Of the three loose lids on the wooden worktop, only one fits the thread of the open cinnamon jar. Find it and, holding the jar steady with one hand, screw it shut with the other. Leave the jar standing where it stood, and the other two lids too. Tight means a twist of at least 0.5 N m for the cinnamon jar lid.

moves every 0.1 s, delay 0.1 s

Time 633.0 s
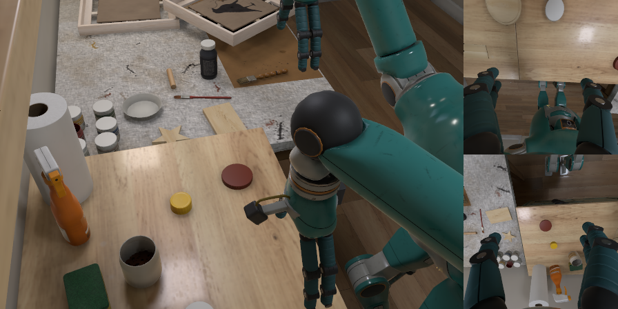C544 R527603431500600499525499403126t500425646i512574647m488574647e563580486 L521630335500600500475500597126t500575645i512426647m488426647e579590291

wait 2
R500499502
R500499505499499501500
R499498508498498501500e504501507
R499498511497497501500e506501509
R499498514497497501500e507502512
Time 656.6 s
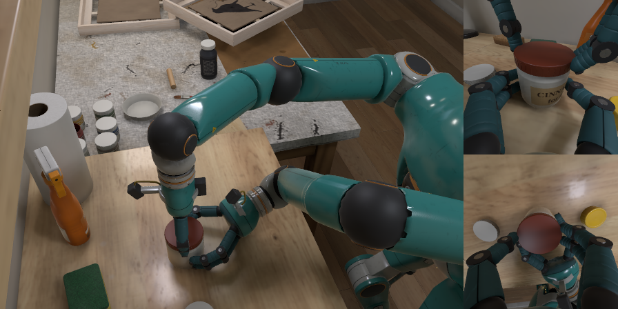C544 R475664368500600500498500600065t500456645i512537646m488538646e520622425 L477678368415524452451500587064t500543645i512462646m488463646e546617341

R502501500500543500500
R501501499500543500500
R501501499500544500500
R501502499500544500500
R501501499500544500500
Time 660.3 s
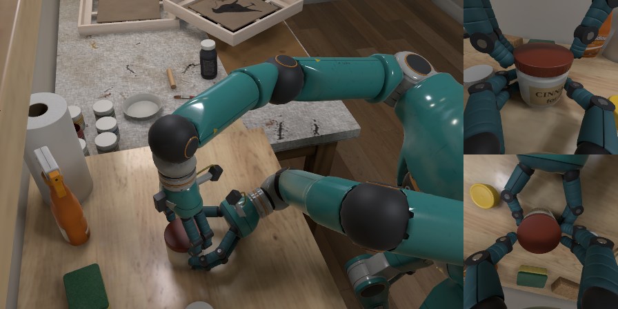C544 R476664367500600500562500422070t500453645i512539647m488540646e521621425 L477677368414524454453500588063t500542645i512461647m488462647e546616340

R500495500t500489500i500515500m500513500 L500500500500499500500
R500492500t500485500i500522500m500521500
R501488500t500486500
R501482501t500492500
R502476502t500497500 L496499498
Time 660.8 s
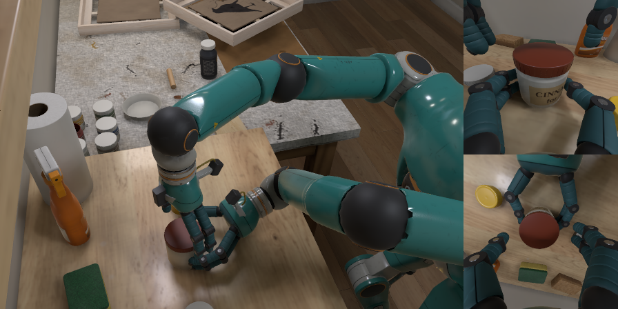C544 R476659367500600500562500422106t500437645i512560647m488560647e522619423 L477678368415524454452500588063t500542645i512461647m488462647e546617340

R504472503 L491498495
R506474504 L485498491
R507479505 L479499489
R506485505 L474500487
R505489504 L472500485
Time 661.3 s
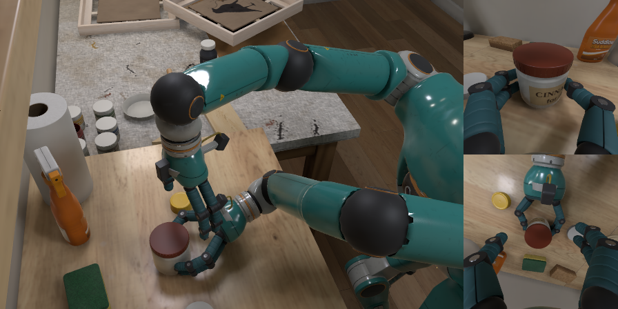C544 R479646369500600500562500422109t500436645i512562647m488562646e524612423 L469677364415524453452500588063t500542645i512461647m488462647e546618338

L476500487
L481500490
L487501493500501500500
R500500500 L491501495
L496501498
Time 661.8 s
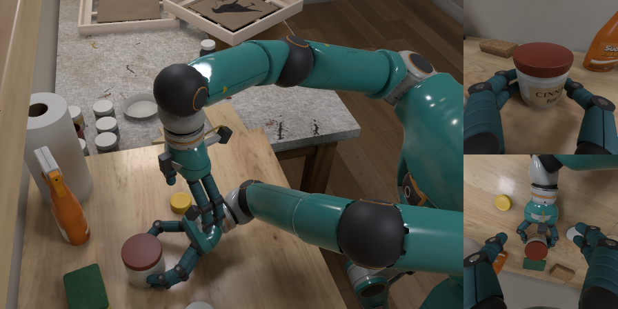C544 R479644370500600500562500422109t500436645i512562647m488562646e524610425 L458677359415524454452500588063t500542645i512461647m488462647e545621336

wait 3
Lt500482498i500516498m500515498
Lt500499500i500501500m500501500
L501499501t500501500i500498500m500499500
Lt500502500i500497500m500497500
L502499501t500503500i500497500m500496500
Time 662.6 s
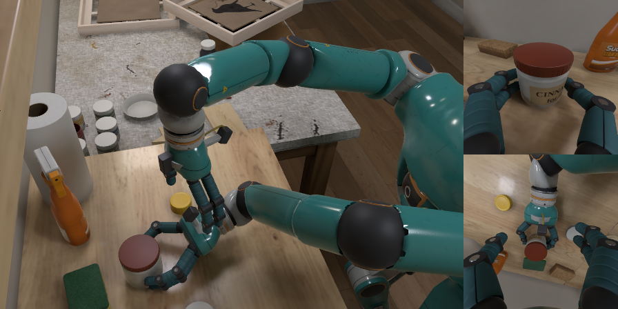C544 R479644370500600500562500422109t500436645i512562647m488562646e524610425 L458677358415524454453500588067t500544645i512459647m488460647e545621336

L503499501t500507500i500493500m500491500
L505499503t500515500i500485499m500484499
L508498505t500516500i500482499m500481499
L514495508t500512500
L521493511i500493500m500493500
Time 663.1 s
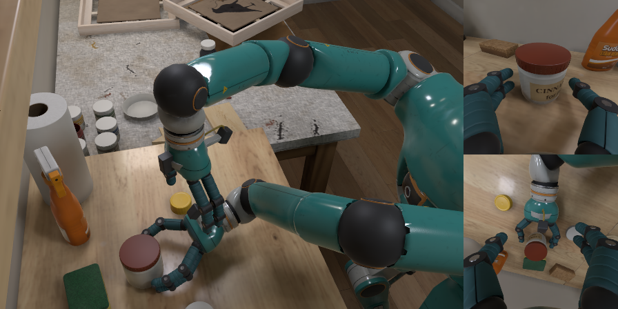C544 R479644370500600500562500422109t500436645i512562647m488562646e524610425 L460677360415524454453500588095t500558645i512445647m488445647e545620336

L528489515e504485505
L532486518e505482508
L530486517e505484508
L525487514
L519489510
